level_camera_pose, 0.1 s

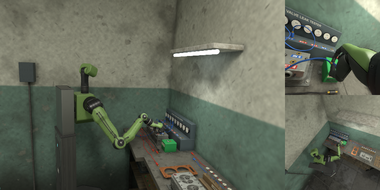R 188 581 1521, 34 93 16, 94 -32 -13, 2, tips 16 35 106, 20 56 109, 6 46 62, -10 44 55. Base. Camera 1513, 1 16 99, 100 -5 0
R547645630534593516594468487002t500500500i500500500m500500500r500500500 B500500500

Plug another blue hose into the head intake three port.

R547645631533593516594469487000t503512494i500486492 B507500538
